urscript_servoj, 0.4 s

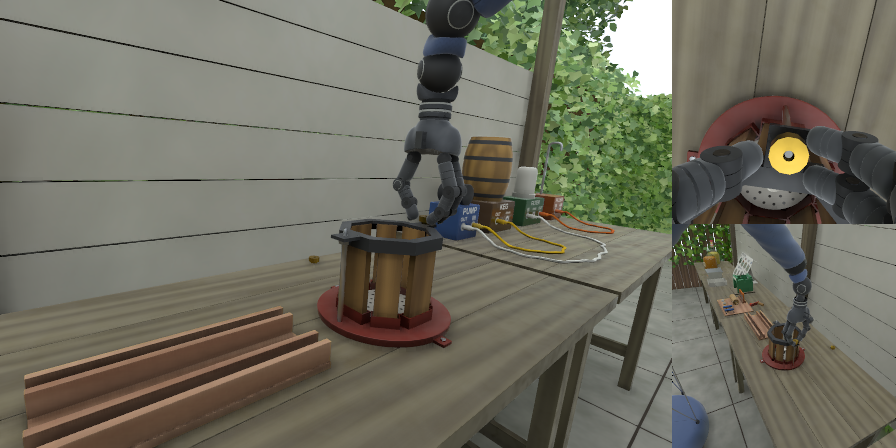R joints 4 130 -35 115 -47 24 -42, 435 -760 187, -1 0 -100, -89 46 1, 29, tips 0 -27 176, 15 25 178, -15 25 178. Torso joints 642. Base. Camera 409 -43 297, 27 -94 -20, -96 -29 6
servoj([0.0637, 2.2678, -0.6193, 2.0079, -0.8174, 0.4236, -0.7352])
rq_move(206)
set_thumb([0.000, -0.027, 0.176])
set_index([0.015, 0.025, 0.178])
set_middle([-0.015, 0.025, 0.178])
set_torso([0.642])
set_base([0.000, 0.000, 0.0000])

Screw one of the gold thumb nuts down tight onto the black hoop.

servoj([0.0224, 2.3115, -0.6374, 2.0199, -0.7389, 0.4294, -1.2102])
rq_move(223)
set_thumb([0.000, -0.020, 0.176])
set_middle([-0.015, 0.018, 0.178])
set_base([0.000, 0.000, -0.0002])
